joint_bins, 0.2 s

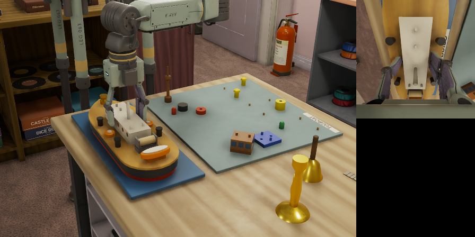R joints -22 96 85 99 84 94 107, 686 -239 86, 0 0 -100, 6 100 0, 67. Torso joints 583. Base. Camera 1593 -656 587, -75 47 -46, 53 85 0

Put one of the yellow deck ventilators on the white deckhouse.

128 130 125 127 125 130 128 143 128 128 128 128
